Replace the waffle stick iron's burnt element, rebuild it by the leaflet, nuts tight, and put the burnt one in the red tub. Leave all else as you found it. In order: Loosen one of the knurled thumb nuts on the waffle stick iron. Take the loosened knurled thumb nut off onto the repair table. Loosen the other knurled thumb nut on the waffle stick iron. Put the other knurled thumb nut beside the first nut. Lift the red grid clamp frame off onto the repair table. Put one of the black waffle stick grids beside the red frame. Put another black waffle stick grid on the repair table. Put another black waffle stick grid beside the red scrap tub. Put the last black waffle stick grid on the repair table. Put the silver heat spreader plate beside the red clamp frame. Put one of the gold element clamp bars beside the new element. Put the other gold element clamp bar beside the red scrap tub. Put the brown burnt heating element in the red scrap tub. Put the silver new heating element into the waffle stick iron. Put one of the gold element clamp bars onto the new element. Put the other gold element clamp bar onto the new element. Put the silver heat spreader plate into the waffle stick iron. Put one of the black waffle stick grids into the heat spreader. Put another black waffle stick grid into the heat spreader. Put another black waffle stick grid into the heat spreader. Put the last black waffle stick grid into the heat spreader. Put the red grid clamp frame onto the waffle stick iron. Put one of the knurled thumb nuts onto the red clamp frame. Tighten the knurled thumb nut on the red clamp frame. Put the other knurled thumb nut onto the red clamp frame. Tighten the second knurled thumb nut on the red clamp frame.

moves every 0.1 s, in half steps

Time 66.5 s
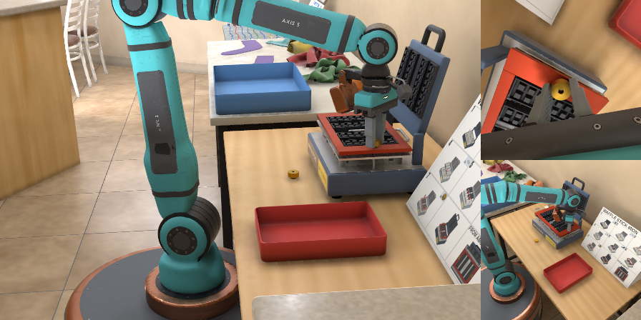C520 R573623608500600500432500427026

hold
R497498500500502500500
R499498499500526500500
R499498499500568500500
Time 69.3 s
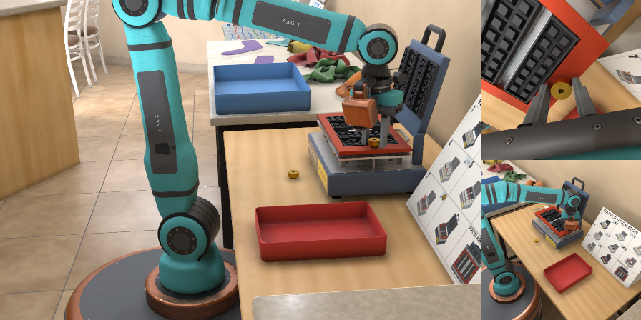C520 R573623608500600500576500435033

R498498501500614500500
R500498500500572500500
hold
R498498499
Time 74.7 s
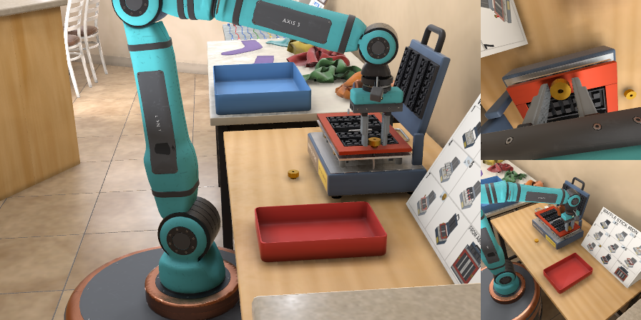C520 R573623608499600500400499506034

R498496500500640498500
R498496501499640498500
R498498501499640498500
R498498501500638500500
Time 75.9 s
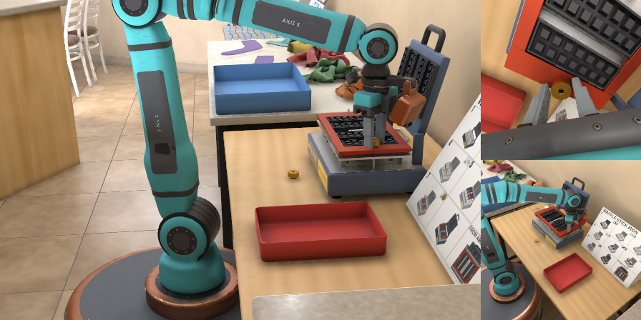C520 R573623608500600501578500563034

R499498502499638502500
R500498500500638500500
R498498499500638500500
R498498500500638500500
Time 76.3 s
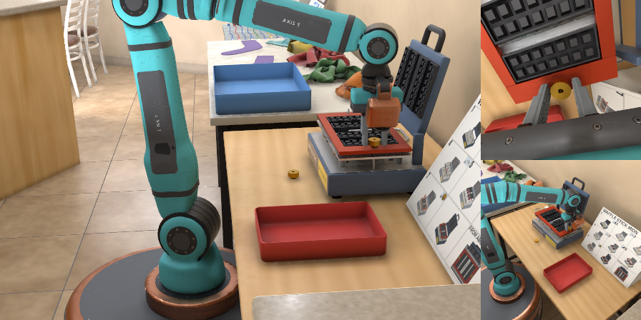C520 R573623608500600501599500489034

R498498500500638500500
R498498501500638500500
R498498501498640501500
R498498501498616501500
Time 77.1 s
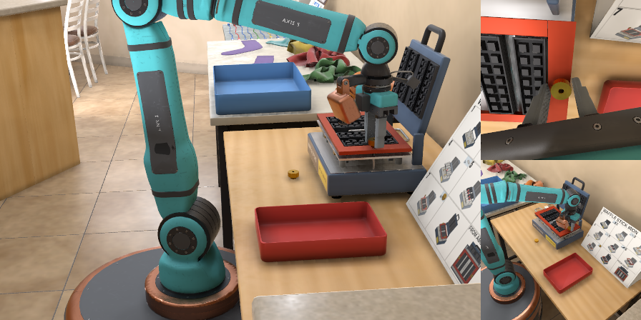C520 R573623608500600500533500406034

hold
R497498501500500500466
hold
hold
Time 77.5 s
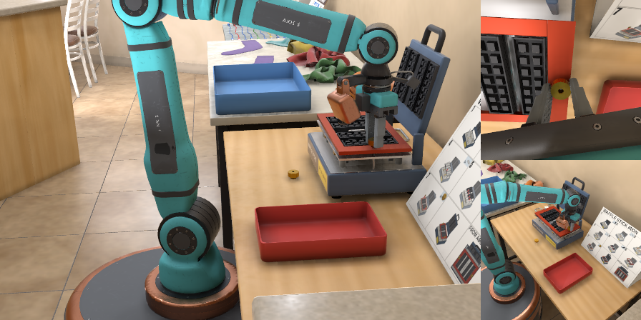C520 R573623608500600500533500406027

hold
R497498501500492500500
R497498501500456500500
R497498501500412500500
R497498501500380500500
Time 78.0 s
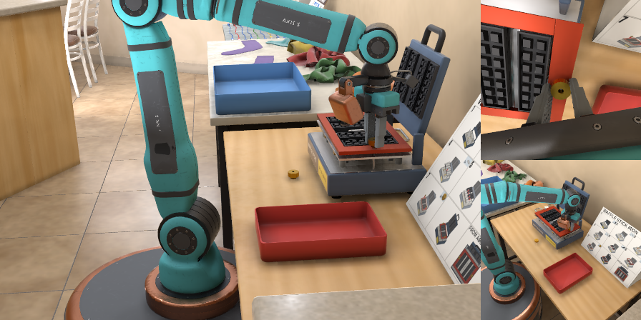C520 R573623608500600500551500414027

R497496501500364500500
R499496502500362500500
R498496501500360500500
R498496501500360500500
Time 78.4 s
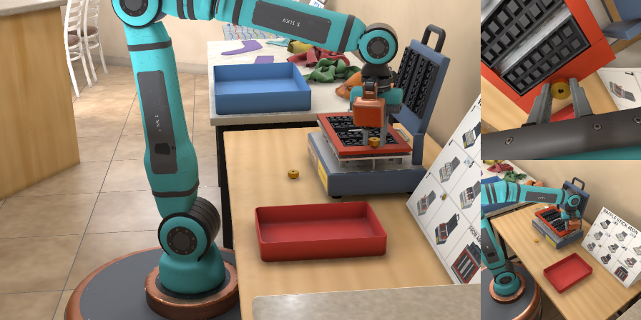C520 R573623608500600500597500474027

R498496501500360500500
R498496500500360500500
R498496500500362500500
R497496501500362500500
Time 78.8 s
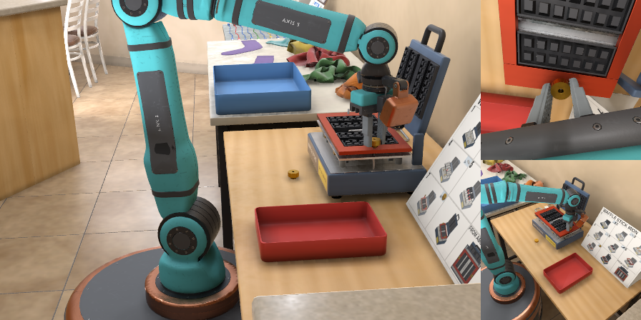C520 R573623608500600500586500552027

R497496501500362500500
R499496501500360500500
R498496501500360500500
R498496501500360500500
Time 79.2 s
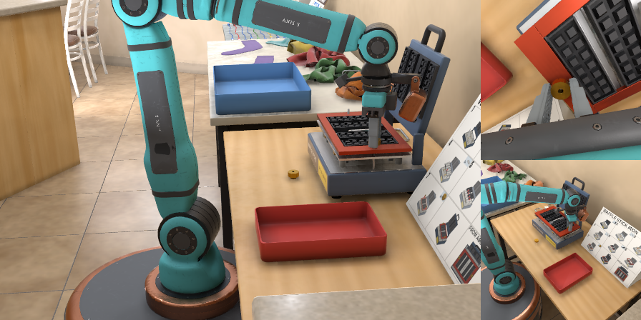C520 R573623608500600500523500597027

R498496500500362500500
R498494500500362500500
R498494500500362500500
R497494501500360500500
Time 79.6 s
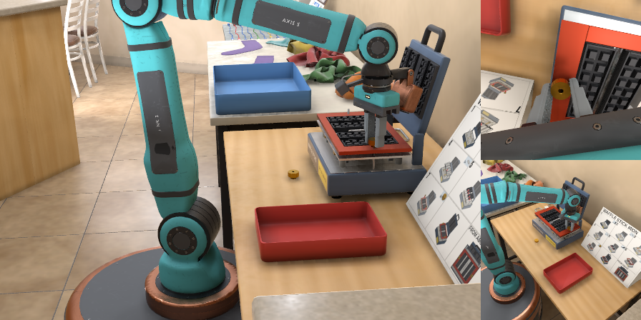C520 R573623608500600500455500589027

R497494501500360500500
R497494500500360500500
R498494501500362500500
R498494501500362500500
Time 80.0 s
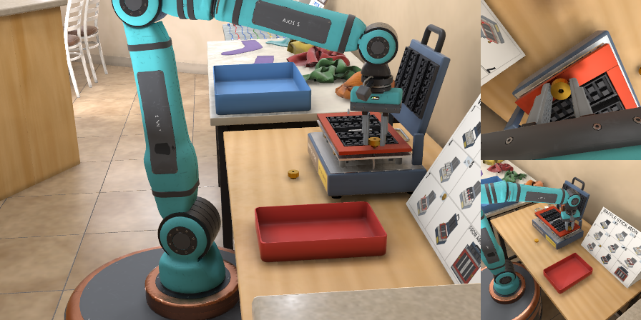C520 R573623608500600500402500520027

R498494500500362500500
R498494500500362500500
R498494500500368500500
R498498499500406500500
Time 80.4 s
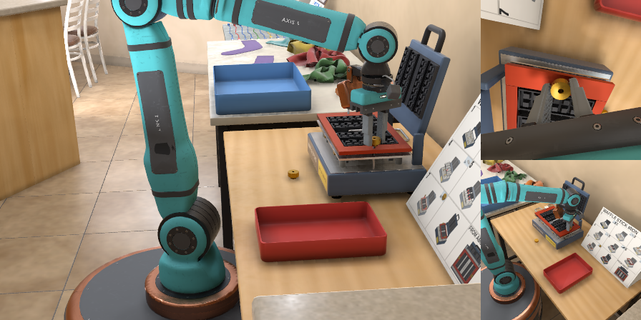C520 R573622608500600500417500445027

R499498502500448500500
R499498501
hold
hold
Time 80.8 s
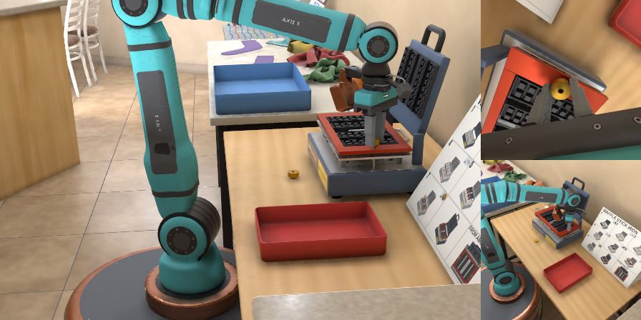C520 R573622608500600500431500427027

hold
R497482500
R496468501
R481454507
R460452516
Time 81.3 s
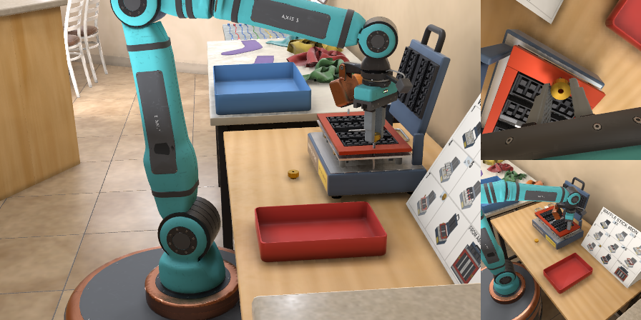C520 R573619609500600500431500427027

R424466528500498500500
R393486541
R374512547500498500500
R370532551500498500500
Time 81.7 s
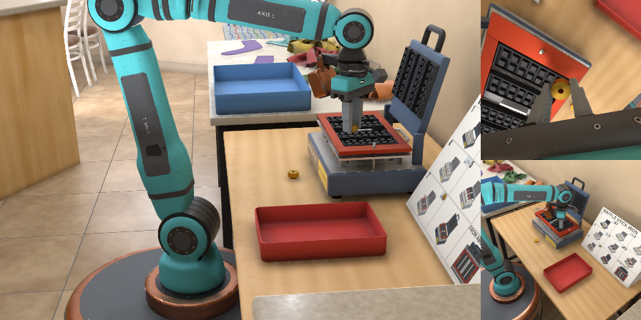C520 R558616614500600500432500427027

R375552548
R382566547501498501500
R396586541501498501500
R411602536
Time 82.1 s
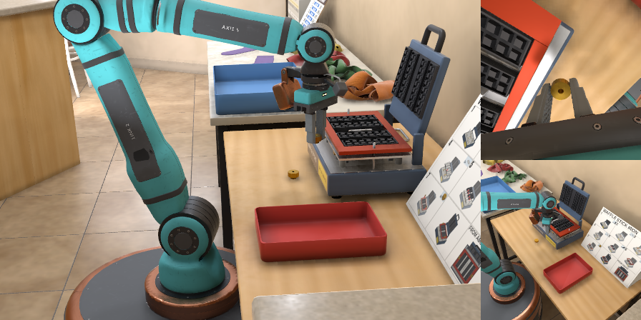C520 R538626622500600500433500426027

R434618525500498500500
R454622518500498500500
R474608510
R487586506
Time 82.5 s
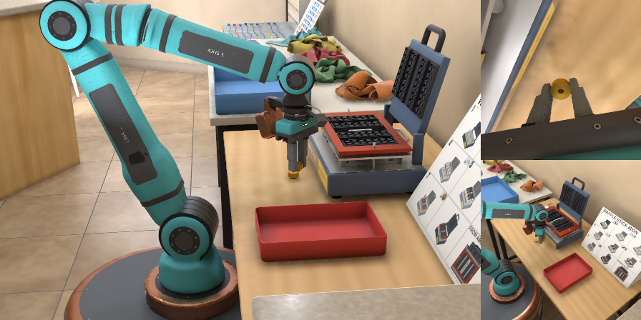C520 R529646625500600500433500425027

R494560503
R499540501
R500522500
hold
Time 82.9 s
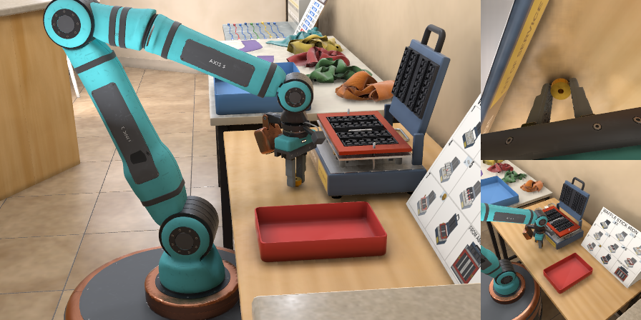C520 R529654626500600500433500425027

hold
hold
hold
R499498501500498500515
hold
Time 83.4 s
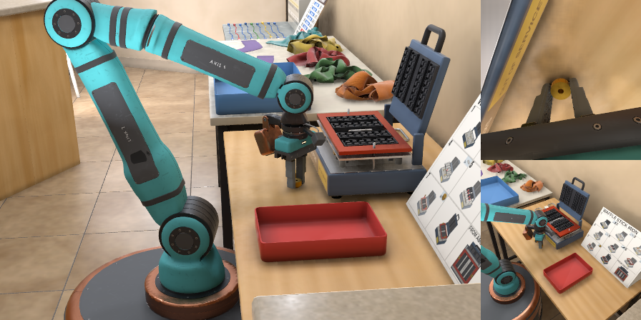C520 R529655626500600500434500425033

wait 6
R500500500
hold
hold
R501482502500508500500
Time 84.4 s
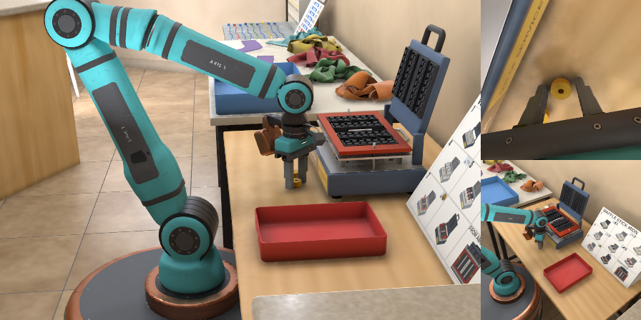C520 R529655626500600500434500425042

R503462503500516500494
R507430505500528500500
R512408510500536500500
R521394515500544500500
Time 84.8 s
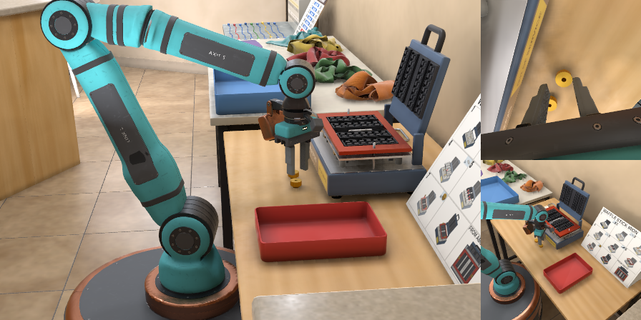C520 R530644627500600500423500436036

R528390522500546500500
R538392527500548500500
R545396533500548500500
R553404540500548500500
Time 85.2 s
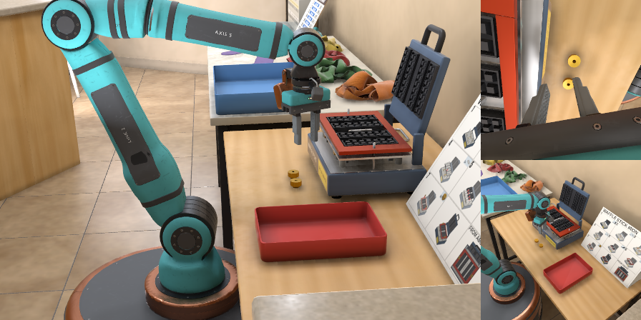C520 R536626631500600500409500460036

R562416546500546500500
R572438552500546500500
R576460556502544501500
R562488547502536500500
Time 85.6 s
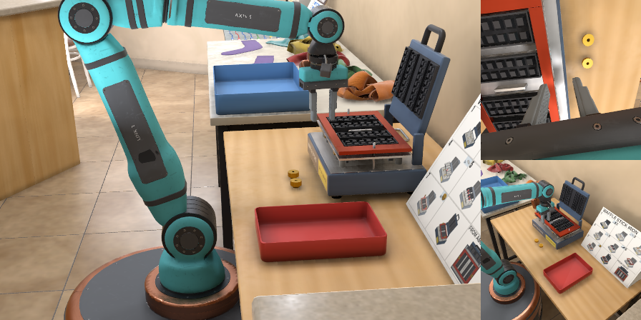C520 R546616638500600500402500482036

R543510532502526498500
R520514517500514498500
hold
R500502504500502500500
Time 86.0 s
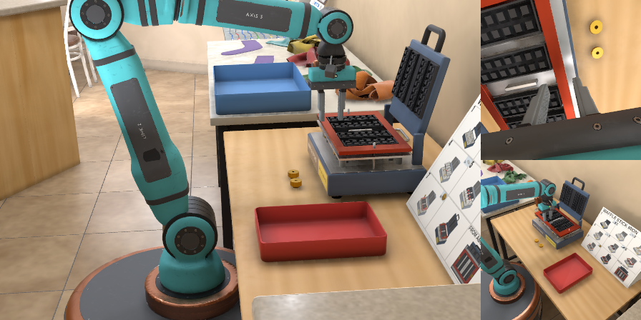C520 R552618643500600500400500493036

hold
hold
hold
R498512500
R498526500
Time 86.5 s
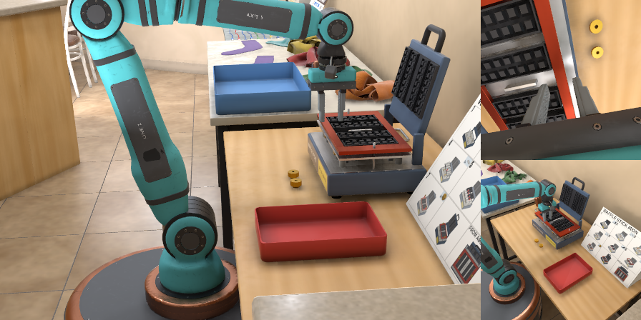C520 R552619643500600500400500494036

R498538500
R498538500
R498532500
R498526500
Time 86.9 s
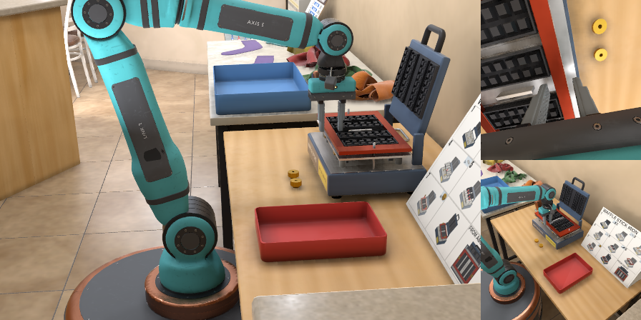C520 R552625643499600500400499494036

R498516502
hold
hold
R498498500500500500464
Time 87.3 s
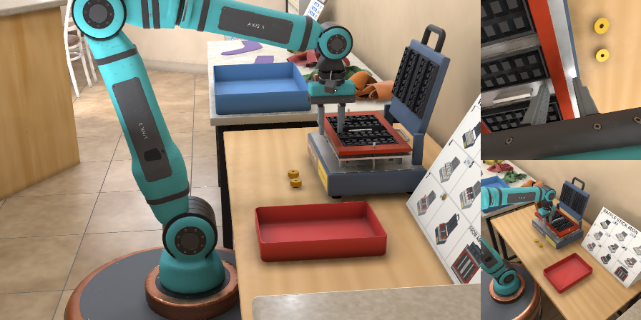C520 R552627643500600500400500494036

hold
hold
hold
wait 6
R496482500
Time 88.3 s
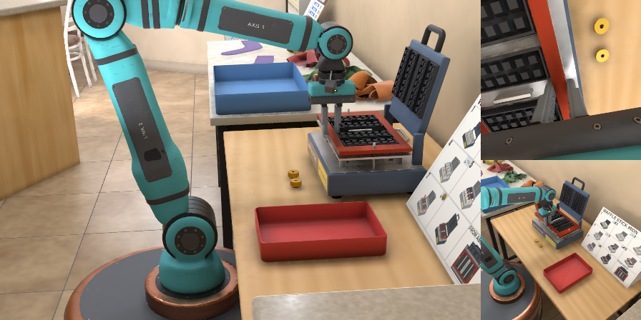C520 R552627643500600500400500494019

R496466500
R498450500500500498500
R496442504
R475434512
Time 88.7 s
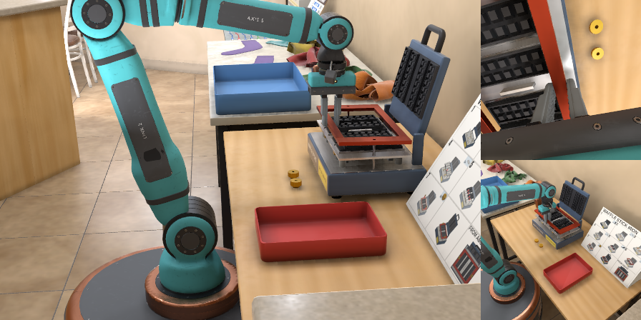C520 R552620643499600500400499494019

R450436527
R417446545
R392468561
R379488571
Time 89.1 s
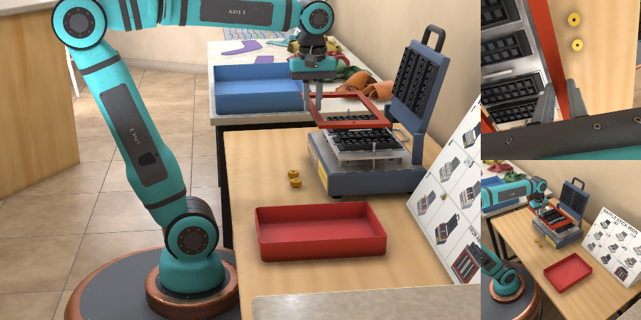C520 R538613650499600499400499494019

R375502577
R381510577
R387518575
R397524574
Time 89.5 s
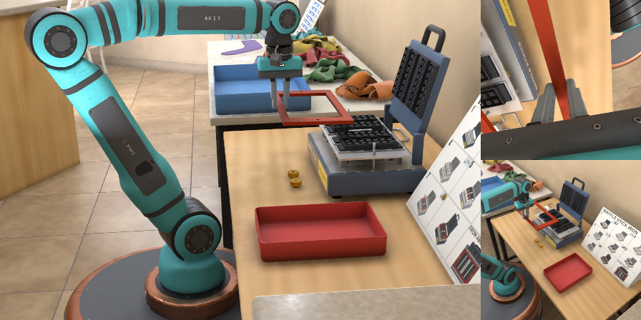C520 R521614661499600499400499494019

R406530570
R412534571
R418544571
R419552573
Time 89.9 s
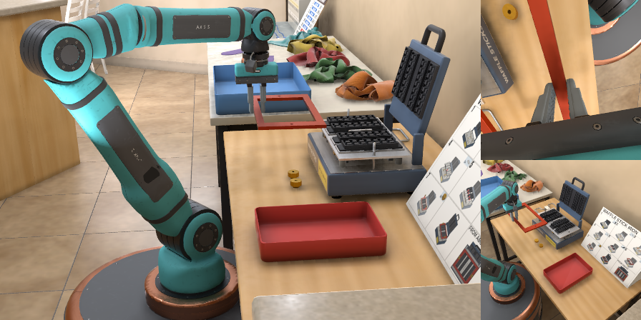C520 R505621674500600499400500494019

R423568574
R427586574
R440608564
R457622551
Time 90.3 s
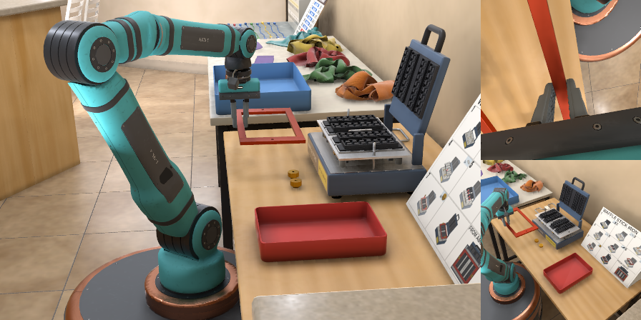C520 R494634684500600499400500494019

R474616532
R487598517
R493570508
R498548504
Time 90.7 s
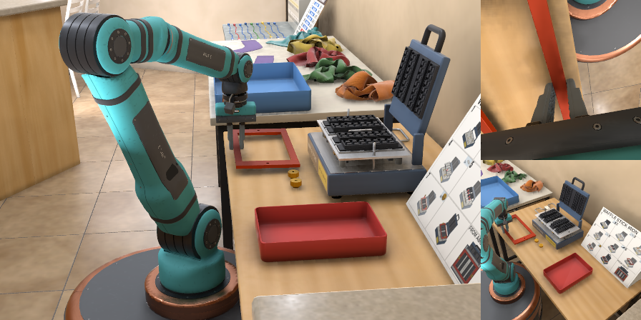C520 R491652688499600500400499494019

R500528502
hold
hold
R498500500
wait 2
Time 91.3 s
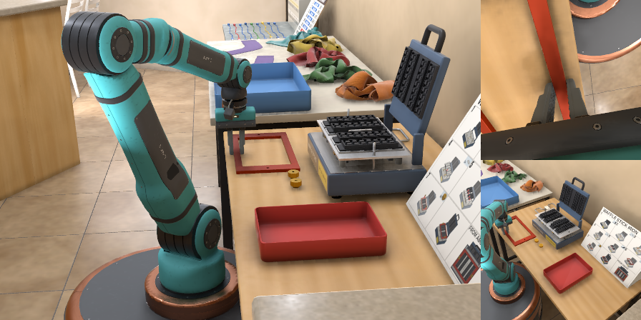C520 R491655688500600500400500494019

R498500502500500500517
hold
hold
hold
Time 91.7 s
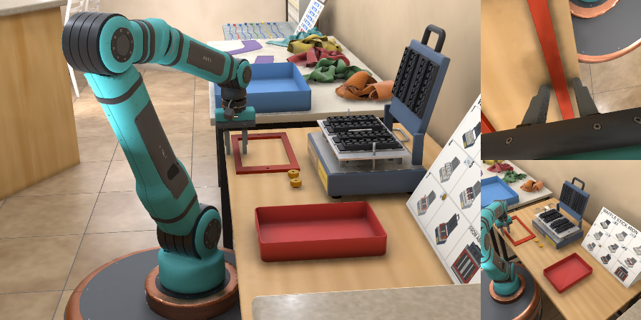C520 R491655688500600500400500494036

R500500500
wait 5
R500500502
hold
hold
R500486502
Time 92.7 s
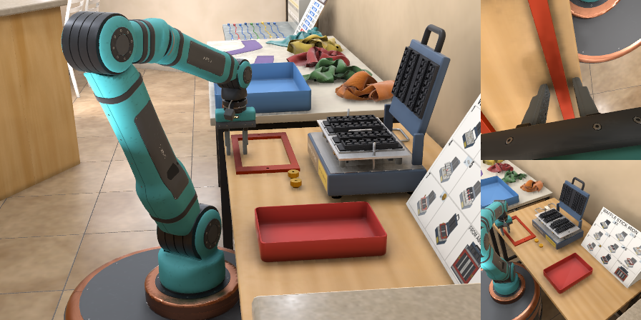C520 R491655688500600500400500494036

R500470502500504500513
R506450500500514500500
R514438499500526500500
R530430493500538500500
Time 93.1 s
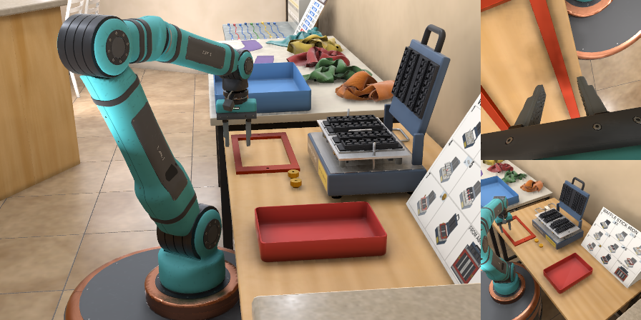C520 R492648688500600500400500503049

R544428490500544500500
R559430485500548500500
R570436481498548500500
R577444479498548500500
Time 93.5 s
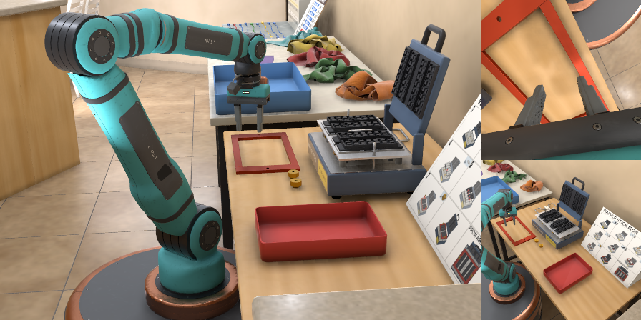C520 R502636685499600501404499529049

R582452480498548499500
R586456479497548499500
R587460479499548498500
R589462477499548498500
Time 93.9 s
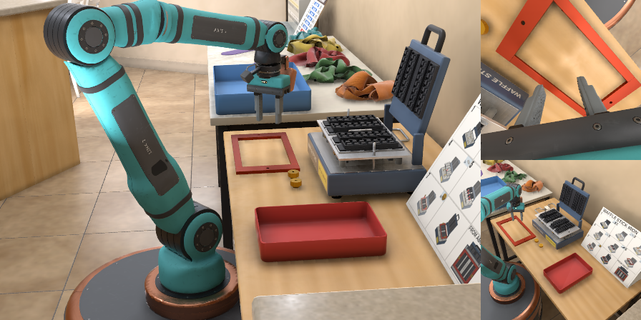C520 R516629682499600501416499554049

R591466476499550498500
R590468476497550500500
R591470475497550500500
R591472475499548499500
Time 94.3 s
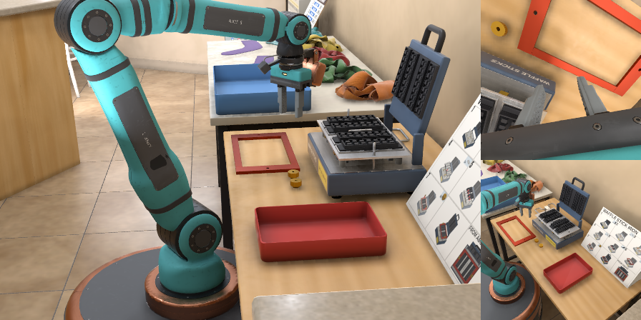C520 R531624678499600501435499576049

R591474475499548499500
R594476475498548499500
R592478476498548499500
R593480476498548499500
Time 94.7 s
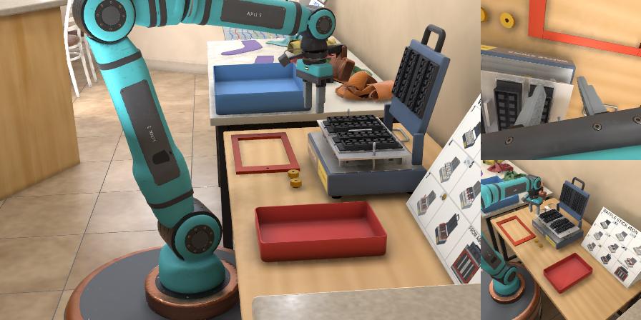C520 R546620674499600501458499591049

R593480475498548499500
R593484476498548499500
R589490475499546497500
R569498481499538498500
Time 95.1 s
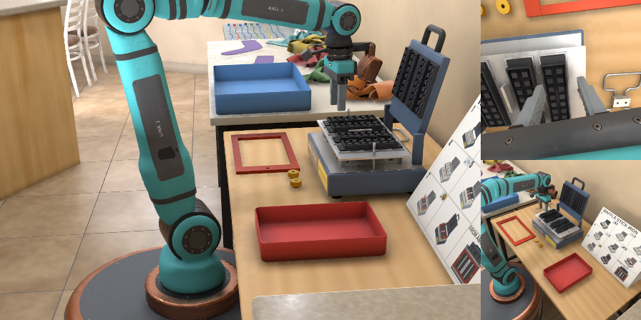C520 R562618670499600501484499599049

R550506485498528498500
R525506491
hold
R502500498500502500500
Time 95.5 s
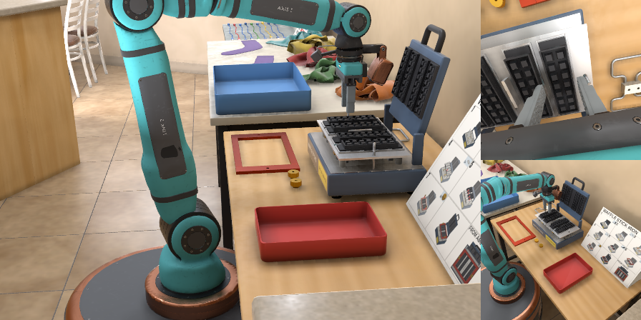C520 R567619668500600500493500600049

hold
hold
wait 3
R496496500
hold
